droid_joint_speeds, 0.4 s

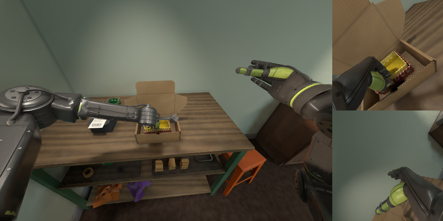R joints 46 43 3 143 36 -89 125, 448 -245 414, 75 66 4, 66 -75 -4, 96, tips 15 -12 123, 21 106 124, 4 106 125, -13 107 122, -28 104 102. L joints 104 24 -113 106 53 -66 94, 531 50 67, 8 0 -100, -100 2 -8, 0, tips 15 -37 124, 21 -51 126, 4 -50 124, -12 -48 121, -28 -49 109. Torso joints 349. Base. Head 0 37. Camera 109 -1 512, 80 0 -61, 0 -100 0

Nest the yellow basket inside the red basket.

[0.00, 0.00, 0.00, 0.00, 0.00, 0.00, 0.00, 0.00, 0.000, 0.000, 0.000, 0.000, 0.000, 0.000, 0.000, 0.000, 0.000, 0.000, 0.000, 0.000, 0.000, 0.000, 0.000, -0.01, 0.00, 0.00, -0.02, 0.00, 0.01, -0.01, 1.00, -0.001, 0.024, 0.008, 0.001, -0.016, 0.006, 0.000, 0.000, 0.000, 0.000, 0.000, 0.000, 0.000, 0.000, 0.000, 0.000, 0.000, 0.000, 0.000, 0.00, 0.00]
